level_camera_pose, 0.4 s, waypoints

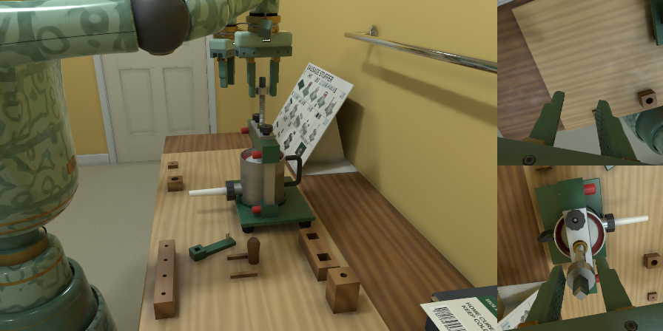R 29 183 833, 0 100 0, -97 0 -24, 35. L -63 220 1124, 0 100 0, -38 0 -92, 36. Base. Camera 485, 0 39 92, 100 1 0
R507546458500600500403500476035 L484555531500600500462500408036 B500500500

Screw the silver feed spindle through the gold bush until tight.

R507546458500600500460500408035
